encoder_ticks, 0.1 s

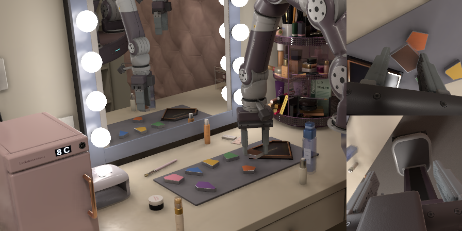R joints -38 10 14 101 0 54 38, 349 37 285, 0 0 -100, 0 -100 0, 94. L joints 36 31 31 97 0 21 -30, 355 406 65, -1 0 -100, -11 99 0, 46. Torso joints 689. Base. Camera -1017 428 640, 94 14 -32, 13 -99 -7
1615,2165,2208,3201,2047,2667,2481,94,2461,2401,2405,3152,2048,2286,1705,46,689,0,0,2048

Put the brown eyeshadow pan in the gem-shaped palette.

1615,2165,2208,3201,2048,2667,2481,94,2383,2412,2397,3132,2045,2302,1547,43,689,0,0,2048
